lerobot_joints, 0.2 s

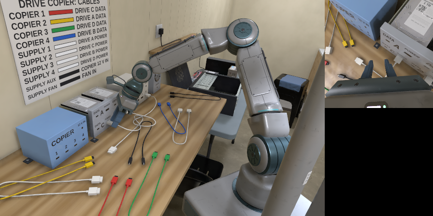R joints 19 41 68 107 -34 35 -17, 495 335 75, 11 46 -88, 97 -23 0, 33. Torso joints 579. Base. Camera -248 565 548, 76 -45 -47, -48 -88 6
{"j1.pos": 19.2, "j2.pos": 40.5, "j3.pos": 67.9, "j4.pos": 107.5, "j5.pos": -33.7, "j6.pos": 35.2, "j7.pos": -17.2, "grip.pos": 30, "t1.pos": 579.5, "forward.pos": 0.0, "left.pos": 0.0, "turn_left.pos": 0.0}

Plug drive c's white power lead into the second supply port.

{"j1.pos": 19.9, "j2.pos": 44.0, "j3.pos": 71.4, "j4.pos": 106.6, "j5.pos": -33.8, "j6.pos": 39.0, "j7.pos": -25.1, "grip.pos": 30, "t1.pos": 579.9, "forward.pos": -0.1, "left.pos": 0.0, "turn_left.pos": 0.0}
